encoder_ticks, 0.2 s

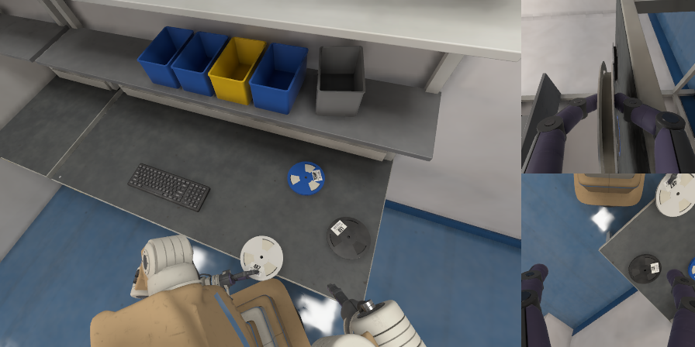R joints 154 -18 -123 70 -55 72 93, 346 5 492, 0 0 -100, 0 100 0, 126, tips 0 -74 146, 0 74 147. L joints -38 8 -22 64 29 65 18, 165 240 37, 99 -17 -1, -1 0 -100, 7, tips 0 12 145, 0 -12 145. Torso joints 435. Camera 258 85 1105, 8 47 -88, 92 -38 -12
3795,1846,646,2848,1418,2867,3108,126,0,-74,146,0,74,147,1614,2138,1801,2777,2374,2788,2253,7,0,12,145,0,-12,145,435

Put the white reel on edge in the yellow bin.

3792,1847,647,2850,1417,2862,3110,126,0,-74,146,0,74,147,1563,2197,1761,2928,2432,2710,2267,0,0,-16,129,0,27,118,437
